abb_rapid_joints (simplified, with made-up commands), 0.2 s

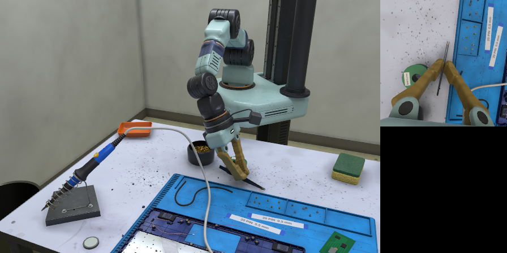R joints -47 50 80 35 51 76, 241 347 29, -28 36 -89, 79 62 0, 2. Torso joints 638. Camera 607 935 486, -34 -83 -44, -92 38 -1
MoveAbsJ [-47.4,50.4,79.5,35.5,51.2,76.5], v10, fine, tool0;
g_MoveTo 2.3;
Set_torso [637.9];

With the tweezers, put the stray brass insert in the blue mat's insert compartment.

MoveAbsJ [-47.5,50.0,79.4,35.2,51.6,76.9], v20, fine, tool0;
g_MoveTo 1.3;
